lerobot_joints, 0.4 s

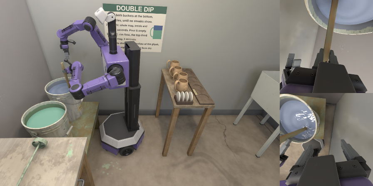R joints 158 -14 -35 108 47 -74 -22, 437 -392 971, 0 0 -100, 0 -100 0, 94. L joints 75 8 93 105 4 67 48, 469 -214 904, 61 -65 -45, 72 70 -4, 21. Torso joints 637. Base. Camera 254 1198 1629, -29 -75 -60, -95 32 5
{"right_j1.pos": 158.1, "right_j2.pos": -14.1, "right_j3.pos": -34.7, "right_j4.pos": 108.4, "right_j5.pos": 47.3, "right_j6.pos": -74.3, "right_j7.pos": -21.6, "right_grip.pos": 100, "left_j1.pos": 74.7, "left_j2.pos": 8.1, "left_j3.pos": 93.2, "left_j4.pos": 105.5, "left_j5.pos": 3.9, "left_j6.pos": 67.0, "left_j7.pos": 48.3, "left_grip.pos": 23, "t1.pos": 637.4, "forward.pos": 0.0, "left.pos": 0.0, "turn_left.pos": 0.0}

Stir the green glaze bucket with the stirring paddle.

{"right_j1.pos": 157.9, "right_j2.pos": -13.9, "right_j3.pos": -34.8, "right_j4.pos": 108.2, "right_j5.pos": 47.3, "right_j6.pos": -74.4, "right_j7.pos": -21.6, "right_grip.pos": 100, "left_j1.pos": 76.7, "left_j2.pos": 22.9, "left_j3.pos": 93.8, "left_j4.pos": 112.5, "left_j5.pos": 11.9, "left_j6.pos": 61.5, "left_j7.pos": 42.3, "left_grip.pos": 0, "t1.pos": 637.2, "forward.pos": 0.0, "left.pos": 0.0, "turn_left.pos": 0.0}
